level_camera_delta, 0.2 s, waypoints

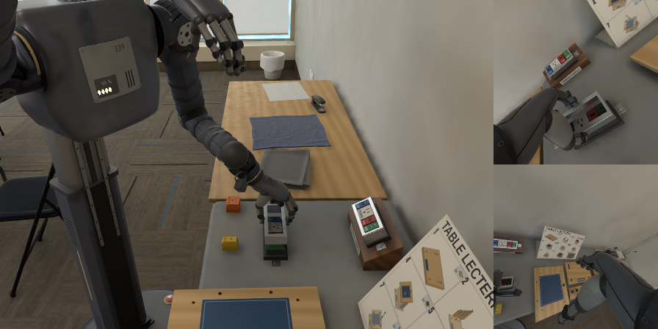R -63 206 732, 0 100 0, 79 0 -61, 96, tips 15 -12 123, 21 106 124, 4 106 125, -13 107 122, -28 104 102. L 62 694 896, 0 100 1, -100 0 2, 51, tips 15 -13 124, 24 -80 125, 7 -80 125, -10 -42 56, -22 -42 51. Base. Camera 1517, -1 50 87, 100 2 0

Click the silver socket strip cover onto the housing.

R500500500 L501502500500500500485t504457486i498524495m499523493r500500500l501501501 B500500500
